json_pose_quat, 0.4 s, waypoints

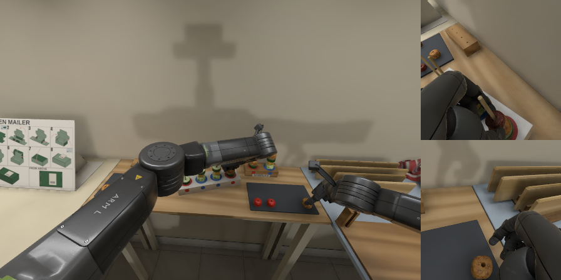R 522 -291 61, 21 27 -94, 78 -62 0, 35, tips 15 12 124, 15 81 126, 6 44 74, -10 41 66, -21 39 59. L 611 9 92, 34 -5 -94, -15 -99 0, 11, tips 16 -28 125, 15 -64 125, 6 -44 67, -10 -41 60, -21 -40 54. Base. Camera 89 12 549, 83 14 -54, 16 -99 0
{"right": {"position": [0.522, -0.291, 0.061], "rotation": [0.076, -0.887, -0.428, -0.156], "gripper": 0.035, "thumb": [0.015, 0.012, 0.124], "index": [0.015, 0.081, 0.126], "middle": [0.006, 0.044, 0.074], "ring": [-0.010, 0.041, 0.066], "little": [-0.021, 0.039, 0.059]}, "left": {"position": [0.611, 0.009, 0.092], "rotation": [0.013, 0.982, -0.074, 0.176], "gripper": 0.011, "thumb": [0.016, -0.028, 0.125], "index": [0.015, -0.064, 0.125], "middle": [0.006, -0.044, 0.067], "ring": [-0.010, -0.041, 0.060], "little": [-0.021, -0.040, 0.054]}, "base": [0.000, 0.000, 0.000]}

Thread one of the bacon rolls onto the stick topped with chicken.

{"right": {"position": [0.522, -0.291, 0.026], "rotation": [0.075, -0.889, -0.424, -0.157], "gripper": 0.023, "thumb": [0.015, 0.019, 0.124], "index": [0.015, 0.071, 0.126], "little": [-0.021, 0.039, 0.060]}, "left": {"position": [0.608, 0.009, 0.097], "gripper": 0.015, "thumb": [0.016, -0.025, 0.125], "index": [0.015, -0.067, 0.126], "middle": [0.007, -0.044, 0.067]}}
